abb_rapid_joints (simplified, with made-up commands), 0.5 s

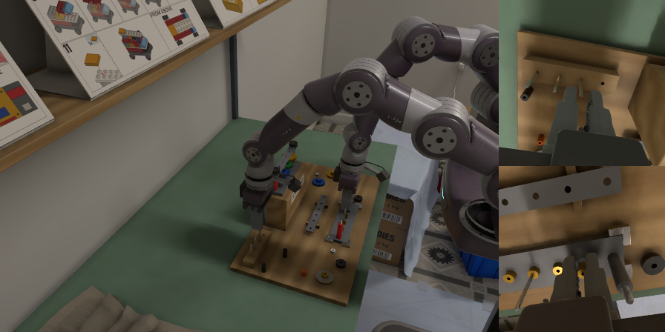R joints -26 33 36 96 1 15 24, 376 -35 52, 0 0 -100, 2 -100 0, 11. L joints 1 63 -6 82 0 42 0, 560 196 102, 0 0 -100, 1 -100 0, 13. Torso joints 747. Base. Camera 253 937 789, 34 -77 -54, -91 -40 -1
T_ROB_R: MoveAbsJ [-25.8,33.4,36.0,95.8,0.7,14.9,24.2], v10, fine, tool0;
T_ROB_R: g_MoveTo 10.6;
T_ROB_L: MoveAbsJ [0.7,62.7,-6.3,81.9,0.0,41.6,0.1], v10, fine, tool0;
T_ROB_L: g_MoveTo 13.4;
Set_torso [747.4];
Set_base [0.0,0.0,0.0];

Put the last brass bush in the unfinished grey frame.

T_ROB_R: MoveAbsJ [-26.1,34.8,36.6,95.0,-0.7,13.2,25.9], v30, fine, tool0;
T_ROB_R: g_MoveTo 0.0;
